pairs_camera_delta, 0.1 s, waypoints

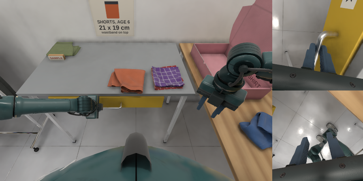R 247 68 457, 0 67 74, 76 48 -44, 40. L -209 98 726, 0 19 98, -1 -98 19, 12. Base. Head 0 48. Camera 1316, 0 -67 -74

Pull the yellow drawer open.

R: position x=+0 y=+0 z=-1 rotation rx=-0.2 ry=+0.0 rz=+0.0 | L: position x=+2 y=+3 z=-3 rotation rx=-0.6 ry=+0.0 rz=-0.1 grip=-3 | base forward=+0 left=+0 turn_left=+0.0 | head pan=-0.5 tilt=-0.4
